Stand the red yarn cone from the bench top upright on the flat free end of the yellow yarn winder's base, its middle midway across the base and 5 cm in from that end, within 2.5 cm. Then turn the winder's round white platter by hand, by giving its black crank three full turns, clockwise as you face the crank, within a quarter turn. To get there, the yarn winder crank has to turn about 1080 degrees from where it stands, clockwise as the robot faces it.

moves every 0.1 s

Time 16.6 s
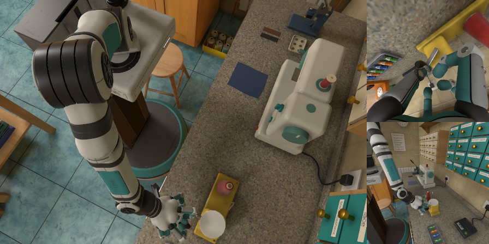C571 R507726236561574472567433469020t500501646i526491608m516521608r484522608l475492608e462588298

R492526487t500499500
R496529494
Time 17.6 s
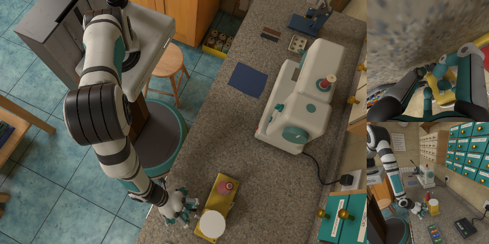C571 R512748247561574472567433469020t500499647i526491608m516521608r484522608l475492608e469603289

R511484525t500498501
R509478522
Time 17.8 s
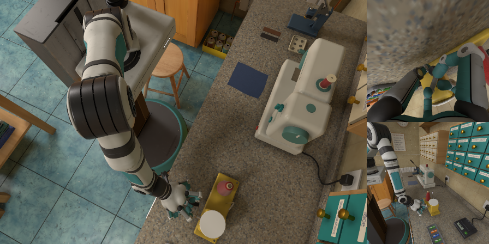C571 R514746251561574472567433469021t500498648i526491608m516521608r484522608l475492608e471599292

R506473516
R503470509t500502499
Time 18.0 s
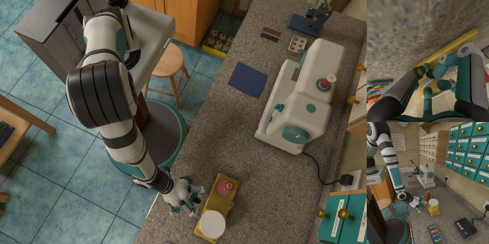C571 R516740256561574472567433469023t500495649i526491608m516521608r484522608l475492608e472594295

R500468502t500504498
R497469495
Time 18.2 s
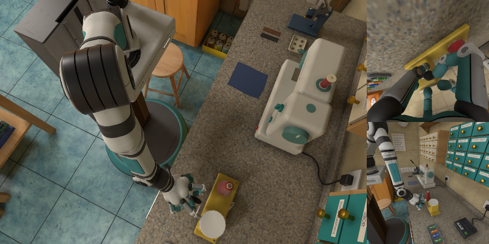C571 R516733256561574472567433469023t500495649i526491608m516521608r484522608l475492608e471588299

R493472487t500506497
R490476481t500507497
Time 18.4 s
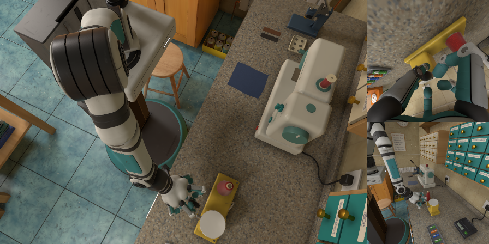C571 R515727254561574472567433469023t500495649i526491608m516521608r484522608l475492608e469584302

R488482477t500507496
R487490474t500508496
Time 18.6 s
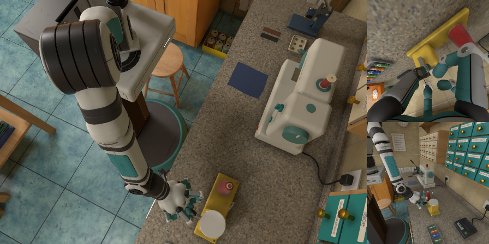C571 R512723249561574472567433469020t500499647i526491608m516521608r484522608l475492608e466582303

R486498472
R486507473
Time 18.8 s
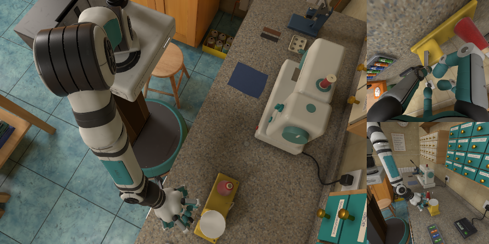C571 R510722242561574472567433469022t500503645i526491608m516521608r484522608l475492608e464583302

R488514476
R490520481
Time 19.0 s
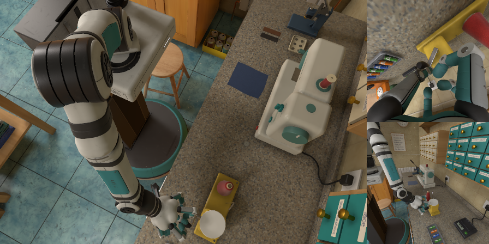C571 R507726237561574472567433469023t500506644i526491608m516521608r484522608l475492608e462587298

R493525487t500499500
R496529493
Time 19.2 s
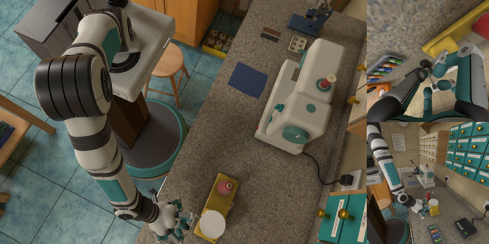C571 R505731233561574472567433469024t500507643i526491608m516521608r484522608l475492608e461593294

R499530500t500497502
R503529508t500495503
